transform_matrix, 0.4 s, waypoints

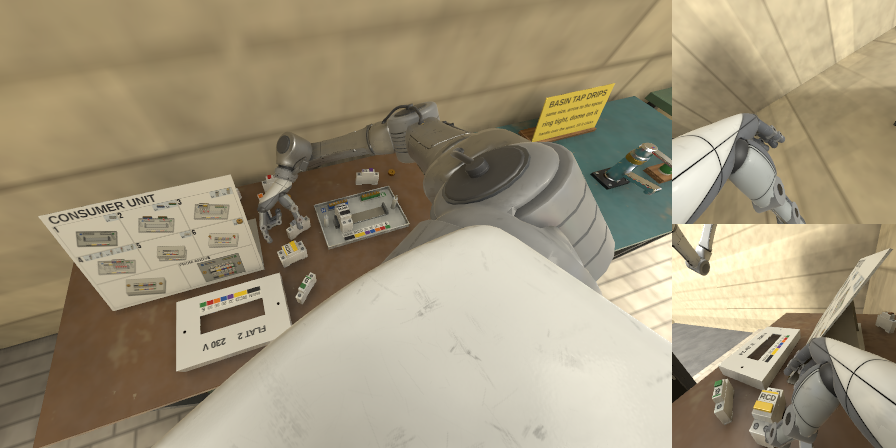R 476 -199 105, -64 19 -74, 28 96 0, 51, tips 11 4 134, 17 97 136, 7 47 80, -11 44 71. L 379 539 670, 84 -53 7, -54 -84 7, 104, tips 9 10 133, 25 -112 135, 6 -113 135, -11 -113 131. Base. Head -43 58. Camera 102 -46 758, 38 -36 -85, -69 -73 0
right matrix: -0.714 0.279 -0.642 0.476 0.207 0.960 0.187 -0.199 0.669 0.001 -0.743 0.105; gripper: 0.051; thumb: 0.011 0.004 0.134; index: 0.017 0.097 0.136; middle: 0.007 0.047 0.080; ring: -0.011 0.044 0.071
left matrix: -0.023 -0.536 0.844 0.379 0.099 -0.841 -0.531 0.539 0.995 0.071 0.072 0.670; gripper: 0.104; thumb: 0.009 0.010 0.133; index: 0.025 -0.112 0.135; middle: 0.006 -0.113 0.135; ring: -0.011 -0.113 0.131
base: 0.000 0.000 0.000
head: -0.756 1.018

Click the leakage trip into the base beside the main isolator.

right matrix: -0.714 0.280 -0.642 0.451 0.208 0.960 0.188 -0.190 0.669 0.000 -0.743 0.076; gripper: 0.030; thumb: 0.014 0.020 0.135; index: 0.017 0.083 0.136
left matrix: -0.024 -0.536 0.844 0.379 0.098 -0.841 -0.531 0.538 0.995 0.070 0.073 0.671
